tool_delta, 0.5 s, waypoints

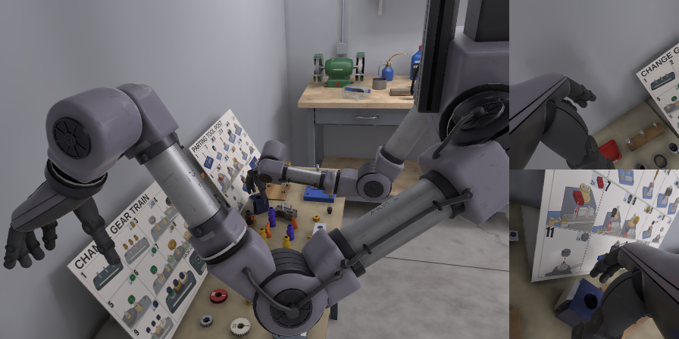R -46 694 1169, 0 100 0, -48 0 88, 73, tips 15 4 125, 25 92 126, 5 93 125, -11 40 66, -27 38 59. L -277 323 422, 0 100 0, 96 0 -28, 96, tips 15 12 123, 26 -105 124, 5 -106 125, -16 -106 122, -40 -102 103. Base. Camera 759, -4 45 89, 100 8 0

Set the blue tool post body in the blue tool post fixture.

R500500516500500500493t500501500i500497500m500496500r500500500l500500500
